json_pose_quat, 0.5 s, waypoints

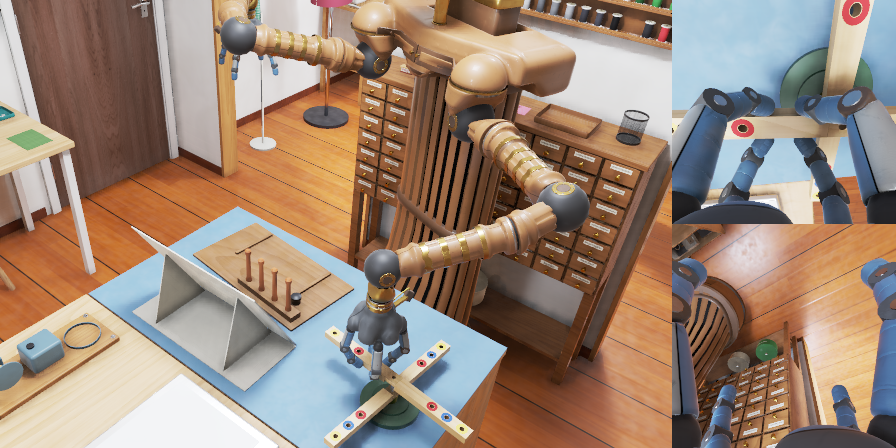R 321 -688 322, 1 0 -100, -78 -63 -1, 195, tips 0 -110 179, 109 0 179, 0 109 179, -109 0 179. L 592 570 92, -1 1 -100, -86 52 1, 42, tips 0 30 178, 28 1 178, -1 -32 178, -32 -1 178. Base. Camera 1245 1352 1204, -45 -68 -58, -85 52 5
{"right": {"position": [0.321, -0.688, 0.322], "rotation": [0.001, -0.902, 0.431, -0.004], "gripper": 0.195, "thumb": [0.000, -0.110, 0.179], "index": [0.109, 0.000, 0.179], "middle": [0.000, 0.109, 0.179], "ring": [-0.109, 0.000, 0.179]}, "left": {"position": [0.592, 0.570, 0.092], "rotation": [0.001, -0.491, 0.871, 0.008], "gripper": 0.042, "thumb": [0.000, 0.030, 0.178], "index": [0.028, 0.001, 0.178], "middle": [-0.001, -0.032, 0.178], "ring": [-0.032, -0.001, 0.178]}, "base": [0.000, 0.000, 0.000]}

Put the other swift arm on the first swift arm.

{"right": {"position": [0.321, -0.689, 0.322], "rotation": [0.002, -0.902, 0.431, -0.004]}, "left": {"position": [0.593, 0.572, 0.080], "rotation": [0.002, -0.491, 0.871, 0.010], "gripper": 0.028, "thumb": [-0.001, 0.022, 0.174], "index": [0.021, -0.005, 0.174], "middle": [0.005, -0.022, 0.174], "ring": [-0.023, 0.006, 0.174]}, "base": [0.000, 0.000, -0.001]}
